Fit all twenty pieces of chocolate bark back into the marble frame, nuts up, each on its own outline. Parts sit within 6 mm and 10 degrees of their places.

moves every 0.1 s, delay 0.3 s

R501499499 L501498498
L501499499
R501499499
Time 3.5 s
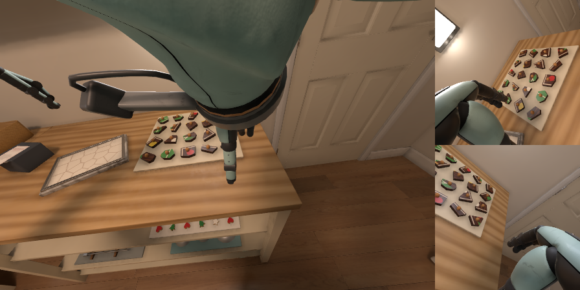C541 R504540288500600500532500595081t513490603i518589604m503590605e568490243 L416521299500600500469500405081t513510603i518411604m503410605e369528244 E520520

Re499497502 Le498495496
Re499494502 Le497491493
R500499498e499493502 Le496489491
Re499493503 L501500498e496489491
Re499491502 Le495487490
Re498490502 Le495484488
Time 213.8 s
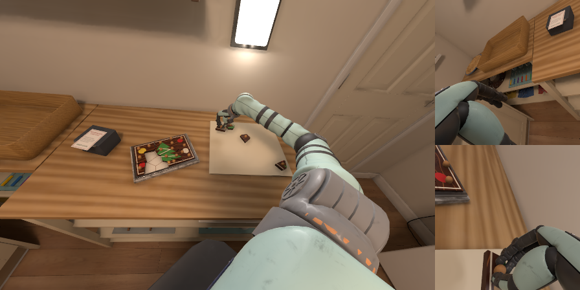C547 R512622392501600501428500569008t513528603i519549605m505547604e581582326 L371569216500600500567500426081t513510603i518411604m503410605e409536128 E458542

R456498467500488500500
R457498466499487501500t499508498i500495498m500497499e476512504
R458498465499487501500e474513503
R459498464500488501500
R461499462500488501500
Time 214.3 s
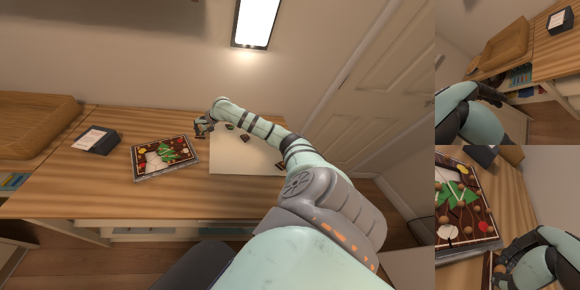C547 R487622374501600500414500550008t513528603i519549605m505547604e570587329 L371569216500600500567500426081t513510603i518411604m503410605e409536128 E458542

R462500461500487500500
R463501462500488500500
R467502464499489501500t501508498m500495498
R473504469499491501500
R480507476500493500500
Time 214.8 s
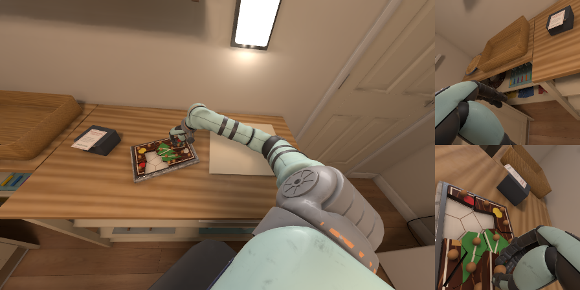C547 R464623354501600501404500528007t512528604i520548604m505548605e555592331 L371569216500600500567500426081t513510603i518411604m503410605e409536128 E458542

R487507483500495500500e486510494
R493506490500497501500
R498504496
hold
R501499499
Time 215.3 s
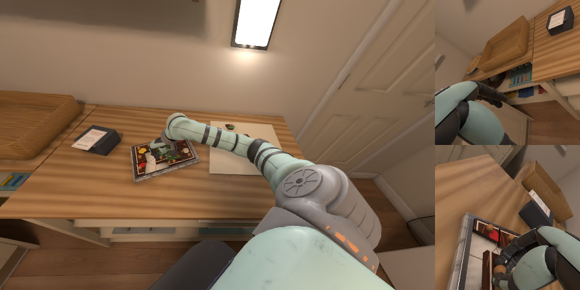C547 R452627341500600500401500515007t512528604i520548604m505548605e546596329 L371569216500600500567500426081t513510603i518411604m503410605e410537128 E458542

hold
hold
R501502500499501500500
R501506500500502500500
R501508500500502500500
R501509500
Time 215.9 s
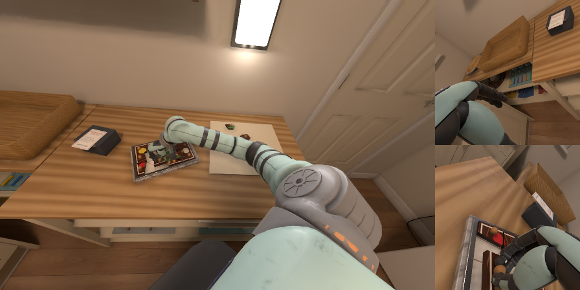C547 R451628340500600500401500514007t512528604i520548604m505548605e546597328 L371569216500600500567500426081t513510603i518411604m503410605e410537128 E458542

R501508499
R502507499
R502505500
R502503500
R503502499t502509498
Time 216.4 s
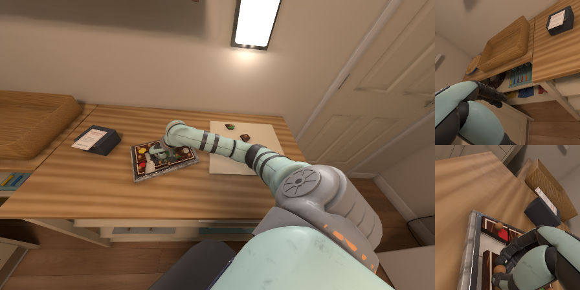C547 R451633340500600500401500517007t512528604i520548604m505548605e546599326 L371569216500600500567500426081t513510603i518411604m503410605e410537128 E458542

R504501498
hold
hold
hold
Rt500504499i499498500m500498499
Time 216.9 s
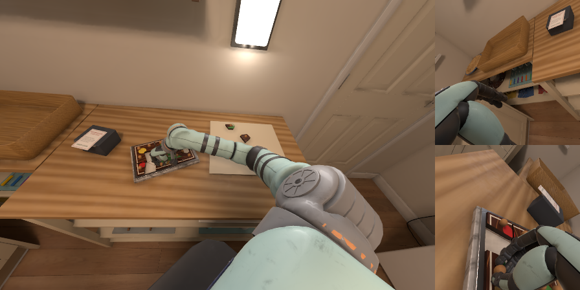C547 R452635340500600500401500517007t513528604i520548605m505548605e547600326 L371569216500600500567500426081t513510603i518411604m503410605e410537128 E458542

Rt500499500i500499500m500499500
Ri500501500m500501500
Rt500498500i500501500m500501500
Rt500498500i500502500m500502500
Rt500497500i500503500m500503500
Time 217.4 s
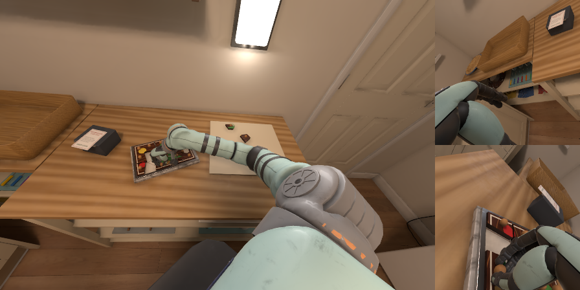C547 R452635340500600500401500517009t513527604i520549605m505549605e547600326 L371569215500600500567500426081t513510603i518411604m503410605e410537128 E458542

Rt500495500i500507500m500509500
Rm500509500
Rm500506500
Ri500502500m500502500
R501496500m500499500
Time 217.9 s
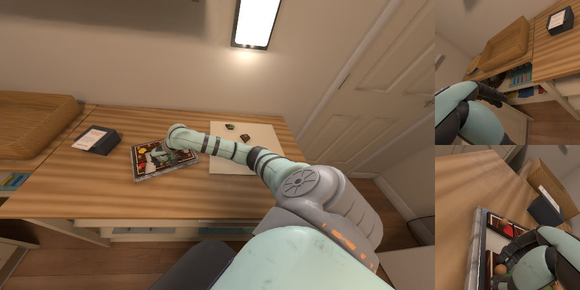C547 R452635339500600500401500517021t513522604i520555605m505556605e547600326 L371569216500600500567500426081t513510603i518411604m503410605e410537128 E458542

R501491500
R502485500
R504479501500501500500
R510477503500504500500
R519479507500507500500
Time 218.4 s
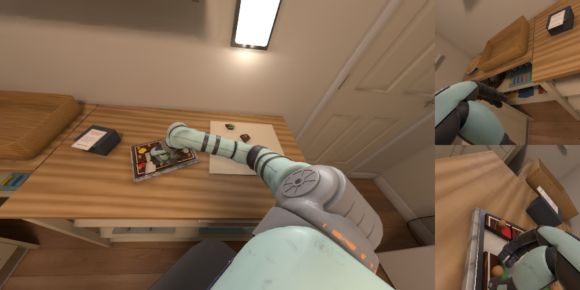C547 R452632340500600500401500517024t513521604i520557605m505558605e547599327 L371569216500600500567500426081t513510603i518411604m503410605e410537128 E458542

R529484510500510500500
R538489513500514500500
R544494514500516500500
R547498514500517500500e540495491
R549499514499518500500e540494488
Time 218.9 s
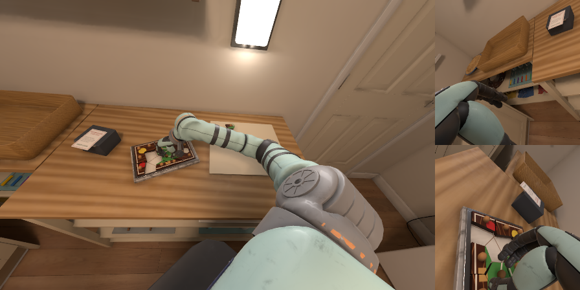C547 R465623344500600500405500532024t513521604i520557605m505558605e559593329 L371569215500600500567500426081t513510603i518411604m503410605e410537128 E458542

R549499513499518499500e540490488
R549500511500518499500e539488486
R550500510500518499500e538487484
R550499509500518499500e537486482
R550499508500518500500e535485480
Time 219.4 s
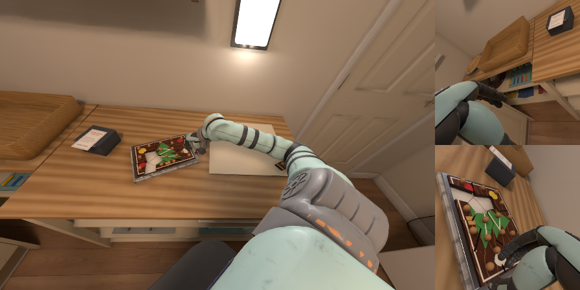C547 R491622351500600500421500562024t513521604i520557605m505558605e581589323 L371569216500600500567500426081t513510603i518411604m503410605e409537128 E458542

R551500507500518500500e534485477
R551500506500518499500e531488475
R551499504500518499500
R551500503500518499500
R551500502500518499500
